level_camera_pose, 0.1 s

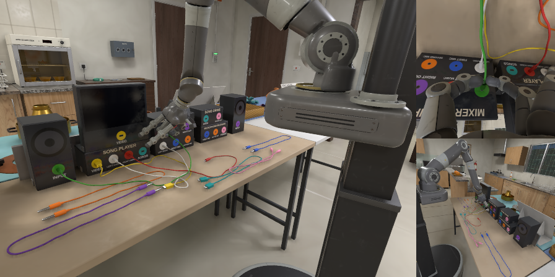R -169 329 981, -40 87 29, -64 -4 -77, 4, tips 0 -17 158, 30 125 156, 0 10 161, -30 123 159. Base. Camera 437, 1 32 95, 100 -4 0
R458582495460587529436496423004t500500500i500500500m500500500r500500500 B500500500

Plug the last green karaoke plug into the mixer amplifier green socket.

R458582495460587529436496423000t500517490i500494505m500476483r500497503
